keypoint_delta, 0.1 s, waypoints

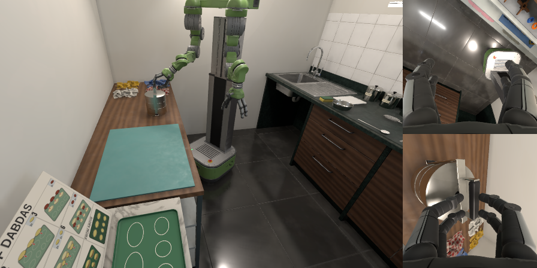R -311 485 1410, -72 69 -12, -67 -73 -14, 26, tips 19 -18 146, 18 24 146, -18 25 147, -18 -18 146. L 214 514 1068, 0 100 0, -71 0 71, 126, tips 18 74 147, 18 -74 147, -18 -74 147, -18 74 147. Base. Camera 708, 2 54 84, 100 -3 0

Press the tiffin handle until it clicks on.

R478477495556530509541548508t500499500i500500500m500500500r500500500 L500501499500500501500500501 B500500500
